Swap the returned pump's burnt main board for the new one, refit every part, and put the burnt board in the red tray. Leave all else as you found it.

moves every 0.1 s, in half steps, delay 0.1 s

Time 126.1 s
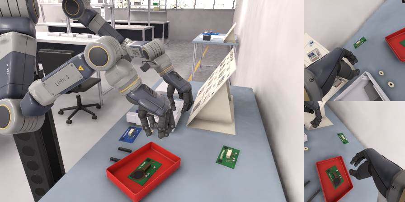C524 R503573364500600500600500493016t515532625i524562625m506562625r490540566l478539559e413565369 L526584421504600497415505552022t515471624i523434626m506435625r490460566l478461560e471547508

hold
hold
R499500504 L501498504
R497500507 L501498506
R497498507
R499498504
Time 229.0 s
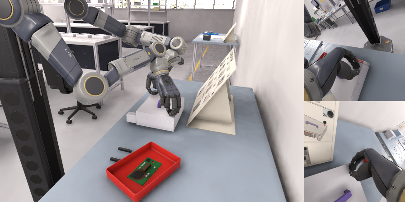C524 R520590426500600500544500410020t514529624i524565625m506563624r490542556l478542551e451557397 L505590477500600500585500552021t515471624i524435625m505436625r490458556l478458551e472533538

R498498498498402500500t500497500i500503500m500503500e448524434 L496500501500402500500t500502500i500497500m500497500
R498498500498392500500 L498500500500392498500
R496500501500390500500i500501500 L498498498500388498500t501502500i500499500e412546554
R496500499502388500500t500498500m500502500r500498504l501498502e447508440 L498498498500388500500m500499500r500501502l500501503
R498500498502390500500l501498503 L498500498500390500500t500502500i500499500m501498500r500500505
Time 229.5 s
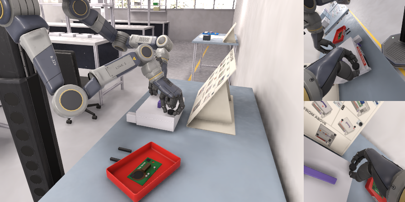C524 R520590426499600500598501482027t514525624i524568625m506567624r491542556l478541551e436562380 L505590477500600500508500600027t515474624i524432625m505433625r490459556l478458551e450545553

R500500498502392498500r499499504 L498500498500392500500r500501505l501503504
R500500498502394500500 L498498498500394500500l501501505
R500498498500394500500i500501501m501501501r500500503l500500502 L498498498500394500500r500500502
R499498496500394500500t501500501r500501503 L500498498500394500500r500500502
R499500496502394502500r500501503 L500500500502394500500r500500502l500500502
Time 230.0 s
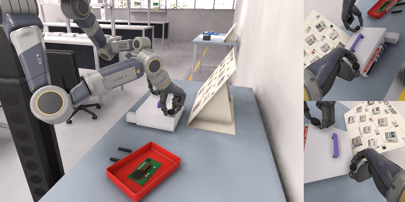C524 R520590426501600498568501574029t514524624i524569625m506569625r490541562l479539555e440554367 L505589477500600499420500560030t515475624i524431625m506431625r490460562l479460558e432560546

R500498498502392502500t501500500r500500502l500500502 L498502500502392500500r500500502
R500496502502390502500r500500502 L496502501502390502500r500500502e523526419
R498496502502388502500t500506500i500494500m500495500r500499503l500500503 L496502503502388502500t500496500i500504500m500504500r500500502
R500496502502388500500t500505500r500499502 L496502503504388501500e578490436
R499496504502406500500i500493500m500495500 L496502501502406502500m500504500
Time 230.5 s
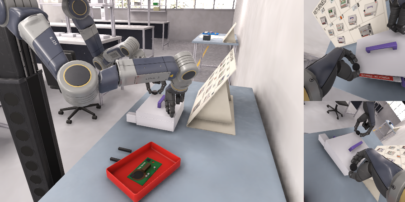C524 R520590426500600500472500596025t515527624i524566626m507567625r490541566l478539558e463537375 L505589477500600499407499463027t515474624i524433625m506433625r490460565l479461559e439566526

R498496502500450500500i499498500m500499500 L496500499502448500500t500501500i500504500m500504500
R496496501t501511497i499494498m500496498r500500499 Li500504500m500504500
Rt501521493i498490496m499492496r500500497l500500497 L494498501502498502500t501498500i499500500m500501500
R496498501500516500500l501500497 L496500501502518502500t502486497i499503499m500504498r500500498l500500499
R498500500498560500500t502520494m499491497r500500497e459532452 L498502500500562502500t502478494i498508497m499509496r500500497l500500497e462510537
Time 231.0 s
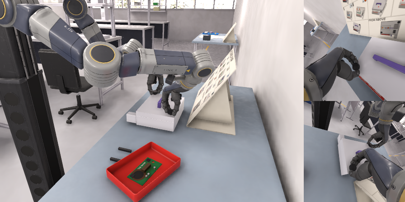C524 R520590426500600500444500583019t515529624i524562625m506564625r490540564l478540558e466534379 L505589477500600500424500435023t515473624i524436625m507436625r490460566l479461559e443565522

R496498501498596498500i499491497r500500497l501501498 L496500501500596502500t502476492i499510497m499510496l501500497
R496498501500610498500t502520494i498489497r500500497l501501498 L496498503500608500500t502474490i499511496m499511495r500500497e431508558
R498500500502612500500t503523492i498488497m500489496r500500497l500500498 L498498502500612498500t501476491r500500497l501499498e451492567
R498500500500610500500t504526491i498487496m500487495r500500497l500500498 L498498502498610498500t501475491i498513496m500513495l500500498
R498500500500606500500t505527490i498486495l500500498 L500498502498608500500r500500497l500500498
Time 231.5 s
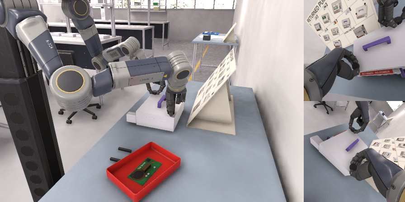C524 R520590426500600500530500595018t514531624i524562626m505564625r490540560l479540554e445549366 L505590477500600501402499520018t516470624i524437625m505437624r490460561l479460556e429565539

R498500500500604500500t505526490r500501497l500501498 L500500500500604500500l500500498
R498498500500602498500t505525490i497487495l500501498 L498500502500602500500t501474490r500499497l500499498
R498498500500604498500t504523491i497488496m500488495 L498500502498604500500
R500498498500606500500t504522492r499501499l500501499e495530552 L498500502498606500500l500499498
R500498498498608500500 L500500502498608500500r499499499
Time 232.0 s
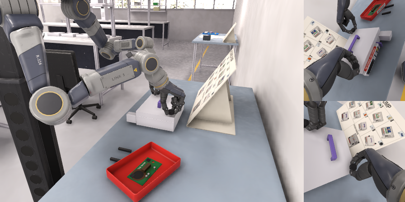C524 R520590426500600501596500529018t514531624i524562626m506564625r491541557l478541551e434561374 L505590477500600501462499592018t516470624i523437625m506437625r491459558l479459553e444549554

R498498498498612500500r499501499 L500498500498612502500
R498498498498612500500t503522492m500489495r500502499e557490561 L500498500500614500500
R498498498498612500500 L500498500500612500500t500475490r500499499l500499499
R497498496498612500500 L500498498500612500500e589448428
R497498496500608500500 L500498498500608502500
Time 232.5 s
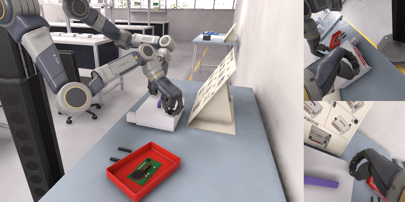C524 R520590426500600500573500432018t515530624i524562626m507564625r490543556l478542551e448559392 L505590477500600500560500580018t516470624i523437625m506437625r490458556l478458551e467536543

R496498499500570500500 L500496498500570502500
R496498499498526500500 L497496496500528500500
hold
hold
hold
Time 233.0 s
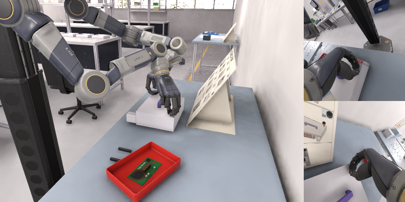C524 R520590426500600499539499408018t515530624i524562626m507564625r490543556l478542551e453556399 L505590477500600500588500548018t515470624i523437625m506437625r490458556l478458551e473532536

hold
R496498499502496500500t501513496i498493498m499494498 L498498498500496500500t499486496i499507498m500507497
R495498497502486500500t500501500i500499500m500499500 L498498498500488500500t500499500i500501500m500501500
R497498496500452500500t500499500i500501500m500501500e479512461 L498498498502454500500t500501500i500499500m500499500e477512532
R498500498500414502500t500498500i500503500m501503500 L498500498502416500500t500502500i500497500m500498500
R496500499500394502500t499497500i500504500m500504500 L498500498500396500500t500503500i500496500m500497500e426544567
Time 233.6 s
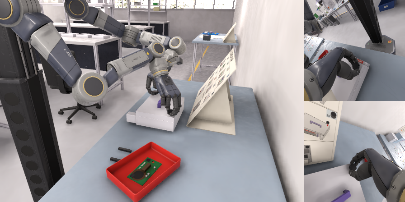C524 R520590426500600500560500420022t516528625i525563626m507565625r490543556l478542551e448558391 L505590477500600500573500568022t515472624i524436625m506435626r490458556l478458551e467536543

R496500499500388500500t499496500i500507500m500505500r500499502l500499501e435522428 L498498498500390500500t500503500m500497500
R496498501502386498500i500505499m500502500r500498504l501498503 L496498501500388500500
R496498503502386500500t499498499i499502499m500501500r500499503l501497504e451502437 L496500501500388500500t500502500i500499500m500498500r500500503l500502503
R498498502502388498500t499500500i499500500r500499506l501499505 L498500498500392500500i500499500r500501504l500501503
R500498500502390498500t500501500 L498500498500394500500r500503505l501502506
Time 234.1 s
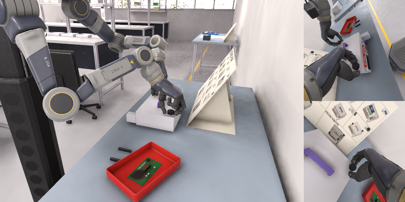C524 R519590426499600499599501510031t515524624i524570625m507569625r490541559l479539554e435561374 L505590477499600501479499598028t515475624i524432625m506431626r490458557l478459552e444548555

R498498498502392500500l500500502 L498500498500394500500i500499500r500501506l500500504
R498498498502392500500r500500502l500500502 L498498498500394500500
R498498500504392499500r500500502 L498498498502394500500r500499503l500500502
R500496500504392499500l500500502 L500500500502392500500r500500502
R500496500504390499500r500500502 L498500500502392500500e506540414
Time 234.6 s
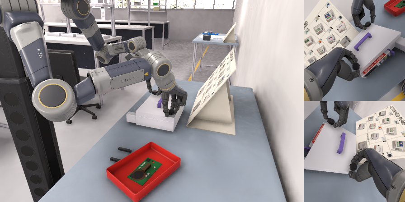C524 R519590426499600498545502589030t515525624i524569626m507569625r490541565l479539558e446548366 L505589477500600499407500536030t515475624i524431626m506431626r490459564l478460557e431564540

R500496502504388499500t500502500i500497500m500499501r500499501 L496502503502390502500t500499500i500502500m500502500r500500502l501501502
R500496502502390500500t500505500i500494500m500496501 L496504503504388501500t500496500i500506500m500506500r500500501e565502430
R498496502502390500500t500505500i500494500m500495500 L496504501504388501500
R498496502502422500500t500505500i500494500m500494500 L496500501502420502500i500506500m500506500
R498496502502468500500t500501499i500498499m500498499 L494498499502466502500i500501499m500501499
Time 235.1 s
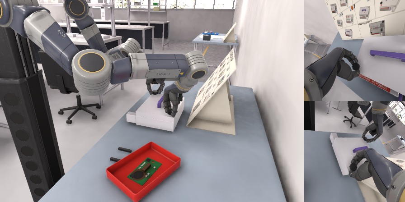C524 R520590426500600500448500585022t515528625i524565626m507566626r490540566l478539559e467533380 L505589477501600499420500440023t515473624i524436626m506436626r490460566l479461560e443565522

R496496501500494498500t501513497i499494498m499495498r500500498l500500499 Lt501488497i499505498m500506497r500500498l500500498
Rt501523492i498489496m499490495r500500497l501500497 Lt503477493i498509497m499510495r500500497
R496500499498534500500t502529489i498486495m499488494e481512471 L498500500500534502500t503474491i498513496m499513494l501500497e482502525
R496500501498578500500t502527489r500500497 L498502502500580502500r500500497
R496500501500604500500t503527489i498486495m500487495r500500497l501500498 L496500503500604500500t502474490i498514495m500514494r500500497l501499497e428512563
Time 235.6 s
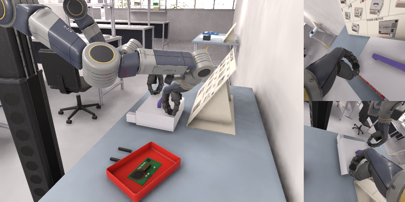C524 R520590426500600499458500591018t515530624i524563625m506564625r490540563l479539557e462536373 L505590477499600500414499449018t515471624i524438625m505437625r490460563l479461557e439566526

R496500501500612500500l500500498 L496500501500610498500m500513495
R498500500500610500500r500500497l500500498 L498500500500610500500r500500497l500500498e463484571
R498500500500604498500r500500497l500500498 L498500500500606500500r500500497l500500498
R498500500500602498500 L498500502498602500500e523448587
R498500500500602500500t505527490r500501498l500501498 L498502502498602500500r500499497l500499498
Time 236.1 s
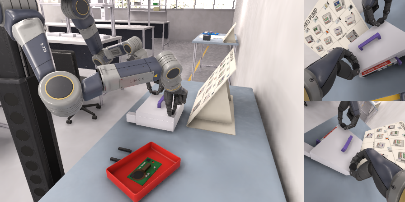C524 R520590426500600499553501585018t514531624i524563625m507564625r490540559l479540554e441551364 L505590477500600501411499545018t516470624i524438625m506437625r490460559l479460554e432560546

R498500500500602500500 L498502502498604500500
R498498500500604498500 L498500502500604502500
R498498500498608498500r499501499l500501499 L498500502500606502500t501475490r499499499l500499499
R498500500498610500500e525516561 L500500502498610500500
R498500498498612500500 L500500500498612500500
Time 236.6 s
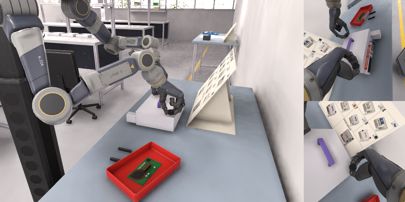C524 R520590426500600501600500503018t514531624i524563625m507564625r490541557l478541552e437561377 L505590477500600501487499599018t516470624i524438625m506437625r490459557l479459552e451544554

R500498498498612500500t505526490r500501499l500501499 L500500500498612500500r500499499
R500498498498614500500e571478571 L500498500500612500500
R498498498498614500500 L500498500500612500500
R498498498498598500500t503518495i498491498m499492497r500501500 L500498498500598502500t500483495i498509497m500509496
R498498498498552500500t500504499i500498499m500498499r500500501 L500498498500554502500t500496499i500502499m500502499
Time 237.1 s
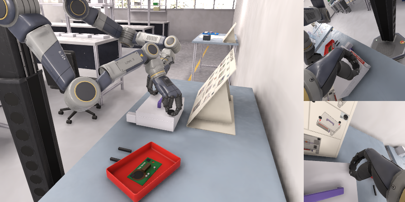C524 R520590426500600501553500415018t516530624i524563625m507563625r490542556l478542551e452556396 L505590477500600499578500562018t515470624i524438625m506437625r490458556l478458551e472533538

R498498498498500500500t499499500i500501500m500501500 L498498498502502500500t500501500i500499500m500499500e507492495
R498500498500446500500t500498500i500503500m500503500r500499500e477512459 L498500498502448500500t500502500i500498500m500498500e474514537
R498500498500410500500t500498500i500504500m500504500 L498500498500410500500t500503500i500497500m500497500
R496500499500394500500t500496499i500505500m500505500r500499501l500499501 L498498498500394500500t500504500i500497500m500497500
R496498501500388500500m500503500l500500503e437518428 L498498498500390500500i500497500e415544561
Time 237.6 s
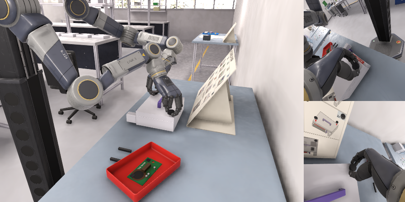C524 R520590426500600500577500437025t515526625i524566625m507567625r490541556l478542551e444560386 L505590477500600500555500584024t515473624i524435625m506434625r490458556l478458551e462539548

R496498501500386500500t500498500r500499506l500499503 L498498500500388500500t500502500m500498500r500501502l500501501
R498500500500388500500r500500505l501498506e459496436 L498500500500390500500i500498500l500501504
R498500500502392498500r500500504 L498500498500394500500i499499500m500499500r500502506l500501503
R500498498502396498500r500500502l500500503 L495498497500398500500l501501506
R500498498502398500500r500500502l500500502 L495498497500400500500t500500501
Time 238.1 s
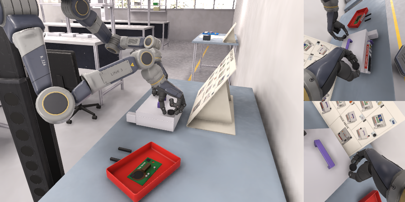C524 R519590426500600499594500533030t515524624i524569625m507569625r490541562l479540557e436558369 L505590477500600500457500590029t515476624i524431625m506431625r490460560l478460554e440550555

R498498498502398502500r500500502 L498498498500400500500i500499500r500500502
R499498496502398500500r500500502l501499502 L500500500502398500500r500500502l500500502
R500498498502398500500r500500502 L500500500502398500500r500500502
R500498500502396500500 L498502500502396502500r500500502
R500496502502392500500t500501500 L496504503502390502500t500498500m500501500r500500502l500501501e533524417
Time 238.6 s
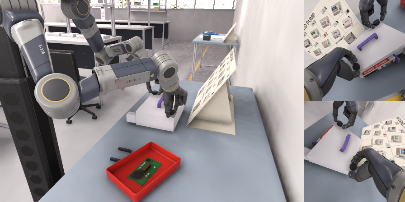C524 R519590426500600499528501596030t515524624i524569625m507569625r490540565l479539559e450545365 L505589477500600499402500518030t515476625i524431625m506431625r490460564l478460559e432565537

R500496502502388500500t500505500i499495500m500495500 L494504503502388502500t500494500i500504500m500505500
R498496502502388500500 L496502503502388502500e577490428
R499496504502418500500t500505500 L496500501504418501500t500497500i500504500m500505500
R498496502500462500500t500504500i500496500m500501500 L496498499504462501500t500500499i500504500m500504500
Rt500507498i500497499m500497499 L496500501502490502500i500504500
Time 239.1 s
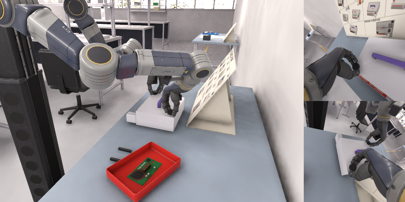C524 R520590426500600501443499582022t515528625i523565625m507565625r490540566l479539559e468532380 L505589477501600499423500436023t514473625i524435625m506436626r490460566l478461560e445565522

Rt501517495i499492498m499492497r500500498l500500498 Lt501489497i500502499m500504498l501500499
R496500501498530500500t503526490i498488496m499487495r500500497e484512476 L496502501502530502500t502479494i499506498m500508496r500500498l501499497
R498500500498574500500t503527490i498488496l501500497 L496502501500574502500t503470490i498510496m500512494r500500497
R496500501500604498500t504528489i498486495m500488495r500500497e422556424 L496500501500602500500t503470489i498511496m500513494e431510562
R496500501500612498500r500500497l501501497 L498500500500612500500r500500497l501500498
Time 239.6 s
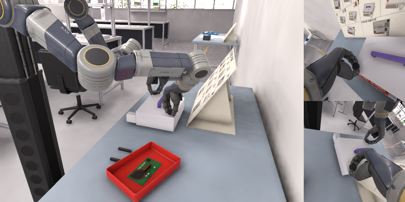C524 R520590426500600499474501597018t515530624i524563625m506563625r490540563l479539557e458539369 L505590477499600500406499465018t515470624i523437625m506437625r490460564l479460557e436566530

R496500501500610500500 L498500500500610500500t502472490r500500497l500500498e462482575
R498500500500606500500r500500497l500500498 L498500500498606498500l500500498
R498500500502602500500m499487495l500500498 L498500502498602500500r500500497l500500498
R496498501502598498500r500501497l500500498 L498500500500600500500
R498498500500598498500 L498500500500598500500m499514494r500499497l500499498
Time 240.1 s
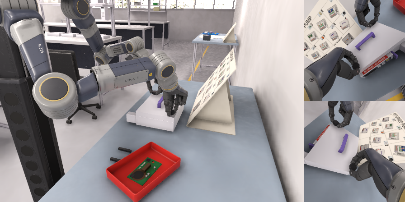C524 R520590426500600500567500574018t514530624i524563625m506564625r491540559l479540554e439552364 L505590477500600501420499559018t516469624i524437625m506437625r490460560l479460554e435556550

R498498500500602500500l500501498 L498500500498600502500
R498498500500606500500 L500500500498604502500
R498498500498610500500r499501499e521522561 L500500500498610500500t501474490i498512496r500499498l500499498
R498498500498612500500 L500500500498612500500
R500498500498612500500 L500498498498612500500
